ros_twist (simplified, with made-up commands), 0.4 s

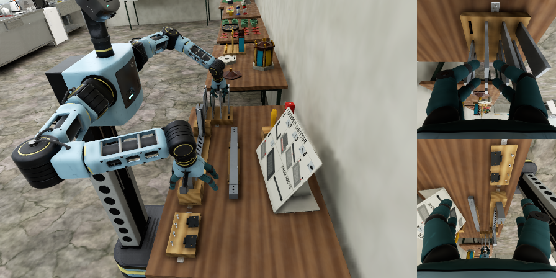R 398 -363 341, 0 31 -95, -100 1 0, 112, tips 19 -66 131, 19 66 131, -19 66 131, -19 -66 131. L 431 498 208, 0 44 -90, -100 1 0, 21, tips 19 19 131, 19 -19 131, -19 -19 131, -19 19 130. Base. Camera 528 -900 892, -11 80 -59, 99 8 -8

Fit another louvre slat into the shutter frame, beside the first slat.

right_twist: {linear: {x: 0.000, y: 0.000, z: 0.000}, angular: {x: 0.00, y: 0.00, z: 0.00}}
right_gripper: {position: 0.112}
right_thumb: {thumb_x: 0.000, thumb_y: 0.000, thumb_z: 0.000}
right_index: {index_x: 0.000, index_y: 0.000, index_z: 0.000}
right_middle: {middle_x: 0.000, middle_y: 0.000, middle_z: 0.000}
right_ring: {ring_x: 0.000, ring_y: 0.000, ring_z: 0.000}
left_twist: {linear: {x: 0.001, y: 0.001, z: -0.022}, angular: {x: 0.00, y: 0.00, z: 0.00}}
left_gripper: {position: 0.009}
left_thumb: {thumb_x: 0.000, thumb_y: -0.016, thumb_z: 0.002}
left_index: {index_x: 0.000, index_y: 0.013, index_z: 0.001}
left_middle: {middle_x: 0.000, middle_y: 0.017, middle_z: 0.002}
left_ring: {ring_x: 0.000, ring_y: -0.014, ring_z: 0.002}
cmd_vel: {linear: {x: 0.000, y: 0.000}, angular: {z: 0.000}}
